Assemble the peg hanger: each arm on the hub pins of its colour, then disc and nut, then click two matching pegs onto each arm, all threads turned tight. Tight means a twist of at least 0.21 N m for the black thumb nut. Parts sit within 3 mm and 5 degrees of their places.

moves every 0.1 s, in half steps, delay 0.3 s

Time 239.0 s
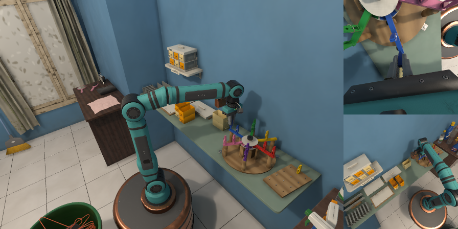C533 R568681484500600500410500456009

hold
hold
R497498497
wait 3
R498500499
R498504499
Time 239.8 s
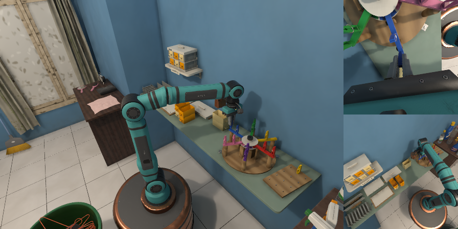C533 R568682484500600500410500456009

R498508499
R497512500
R497514500
R497516500
R498522499
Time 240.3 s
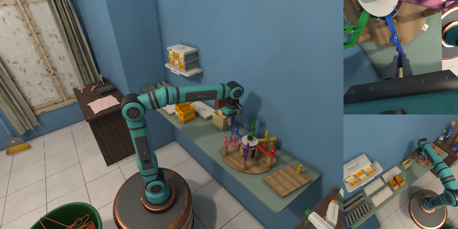C533 R569683484500600500410500456009

R498524499
R498522499
R500516500
R500508500
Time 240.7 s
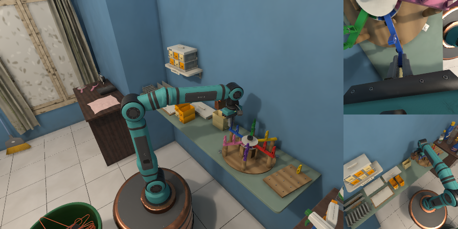C533 R568685484500600500410500456009

R499498502
R497496500
R497496500
hold
